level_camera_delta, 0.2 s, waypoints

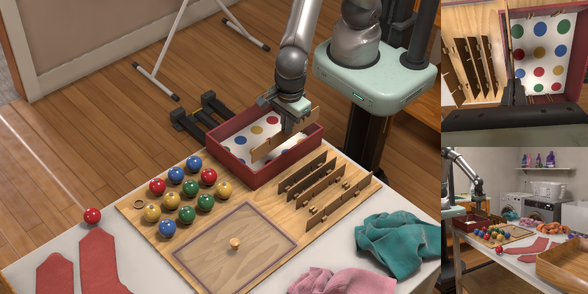R 163 1135 1171, 2 100 1, -65 0 76, 2. Base. Camera 1275, -1 72 70, 100 1 0

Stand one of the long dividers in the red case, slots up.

R465499541498500502498 B500501500
